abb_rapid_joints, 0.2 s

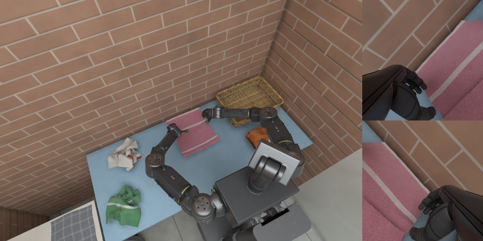R joints 71 28 -96 73 47 -46 57, 638 -120 68, -2 0 -100, 99 14 -2, 34, tips 12 16 104, 17 63 105, 3 63 106, -10 63 102, -23 64 92. L joints 78 27 -109 73 51 -41 63, 640 122 68, -2 1 -100, -99 13 2, 34, tips 13 -16 104, 17 -63 106, 3 -63 105, -10 -63 102, -23 -65 92. Torso joints 779. Base. Camera -35 286 1328, 50 -16 -85, -42 -91 -7
T_ROB_R: MoveAbsJ [71.3,28.2,-96.3,72.9,46.7,-45.8,56.8], vmax, fine, tool0;
T_ROB_R: g_MoveTo 34.3;
T_ROB_R: Set_thumb [12.4,15.9,104.2];
T_ROB_R: Set_index [17.5,63.0,105.3];
T_ROB_R: Set_middle [3.1,62.7,105.6];
T_ROB_R: Set_ring [-10.2,63.3,102.4];
T_ROB_R: Set_little [-23.3,64.3,91.9];
T_ROB_L: MoveAbsJ [78.4,26.5,-108.6,72.5,50.6,-41.3,63.4], vmax, fine, tool0;
T_ROB_L: g_MoveTo 34.3;
T_ROB_L: Set_thumb [12.6,-16.1,104.2];
T_ROB_L: Set_index [17.3,-62.8,105.8];
T_ROB_L: Set_middle [3.0,-63.3,105.2];
T_ROB_L: Set_ring [-10.5,-62.8,102.4];
T_ROB_L: Set_little [-22.9,-64.7,92.0];
Set_torso [778.7];
Set_base [0.0,0.0,0.0];

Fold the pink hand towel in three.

T_ROB_R: MoveAbsJ [71.1,28.3,-96.1,73.0,45.6,-45.3,57.4], vmax, fine, tool0;
T_ROB_R: g_MoveTo 34.0;
T_ROB_R: Set_thumb [12.5,16.0,104.2];
T_ROB_R: Set_index [17.5,62.6,105.4];
T_ROB_R: Set_middle [3.0,62.5,105.6];
T_ROB_R: Set_little [-23.3,64.5,91.8];
T_ROB_L: MoveAbsJ [78.3,26.7,-108.4,72.9,49.3,-41.1,64.4], vmax, fine, tool0;
T_ROB_L: g_MoveTo 34.5;
T_ROB_L: Set_thumb [12.7,-16.1,104.2];
T_ROB_L: Set_index [17.4,-62.6,105.8];
T_ROB_L: Set_middle [2.9,-63.1,105.1];
T_ROB_L: Set_little [-22.8,-64.8,92.0];
Set_base [0.1,0.0,0.0];
